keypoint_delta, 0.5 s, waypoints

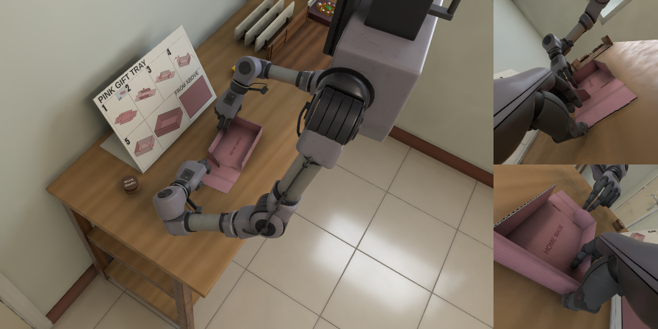R 28 1275 1039, -9 99 5, -50 0 -87, 41, tips 14 16 124, 23 74 124, 5 71 124, -12 43 56, -28 41 51. L -48 1265 804, 20 86 46, -35 50 -79, 26, tips 15 -27 125, 22 -68 126, 5 -67 125, -11 -40 66, -27 -37 60. Base. Camera 1292, 6 82 56, 100 -7 0

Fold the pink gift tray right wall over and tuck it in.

R499512498497498493512501519t501513498i500496500m500500500r500500501l500499501 L507503513499500495496508490t500500500i500501500m500500500r500500500l500500500 B500500500
